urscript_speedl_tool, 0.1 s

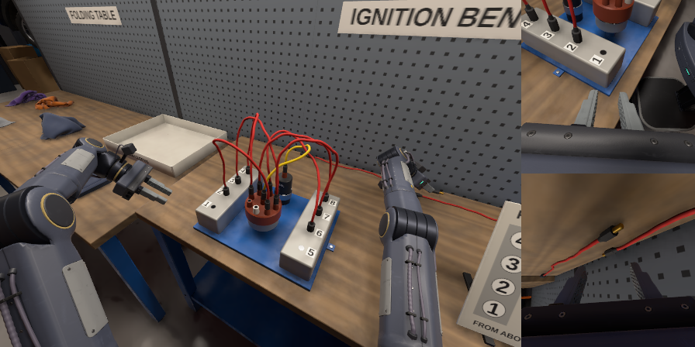R 613 517 626, 80 58 15, -18 0 98, 61. L -290 443 478, 77 64 -4, -6 0 -100, 28. Base. Camera 1433, 0 60 80, 100 0 0

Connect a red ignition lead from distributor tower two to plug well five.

speedl(in_tool([0.038, 0.006, 0.032, -0.07, 0.00, -0.06]), a=5) # right
rq_move(128) # right
speedl(in_tool([0.000, 0.000, 0.000, 0.00, 0.00, 0.00]), a=5) # left
rq_move(189) # left
set_base([0.000, 0.000, 0.00])
